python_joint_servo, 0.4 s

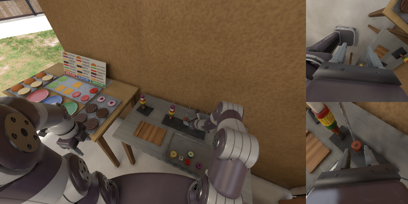R joints 22 48 44 73 119 36 18, 558 -264 114, 64 30 -71, 43 -90 1, 43. L joints 34 2 -14 148 0 44 -129, 245 310 382, 0 0 -100, 100 -9 0, 60. Torso joints 832. Base. Camera 22 1 908, 68 1 -73, 1 -100 0
right.servo_j([0.379, 0.830, 0.761, 1.281, 2.073, 0.625, 0.320])
right.gripper.move(0.043)
left.servo_j([0.586, 0.038, -0.241, 2.577, 0.000, 0.772, -2.249])
left.gripper.move(0.060)
torso.move(0.832)
base.move(0.000, 0.000, 0.000)

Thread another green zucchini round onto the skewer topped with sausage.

right.servo_j([0.511, 0.698, 0.948, 1.417, 2.101, 0.744, 0.080])
right.gripper.move(0.054)
left.servo_j([0.585, 0.039, -0.241, 2.575, 0.000, 0.771, -2.248])
